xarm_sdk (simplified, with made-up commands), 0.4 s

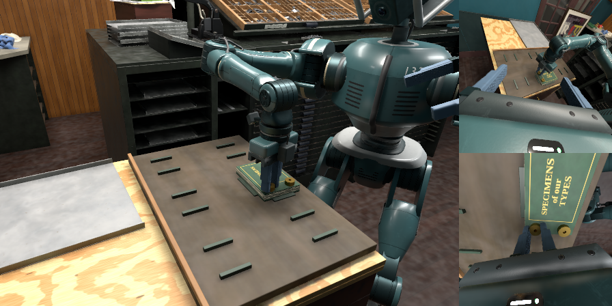R 462 -142 83, 1 0 -100, -97 23 -1, 21. L 439 106 336, 37 -83 -42, -88 -45 13, 110. Base. Camera 1039 117 490, -74 -48 -47, -55 84 2
right.set_servo_cartesian([461.8, -141.9, 82.9, -179.4, 0.1, -103.5])
right.set_gripper_position(160)
left.set_servo_cartesian([438.6, 105.9, 335.6, 163.3, -63.8, -47.7])
left.set_gripper_position(850)
base.move(0.0, 0.0, 0.0)

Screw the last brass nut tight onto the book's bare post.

right.set_servo_cartesian([461.9, -141.9, 82.8, -179.5, 0.1, -85.0])
right.set_gripper_position(237)
left.set_servo_cartesian([438.5, 105.9, 335.6, 163.3, -63.9, -47.7])
base.move(-0.1, 0.1, 0.0)
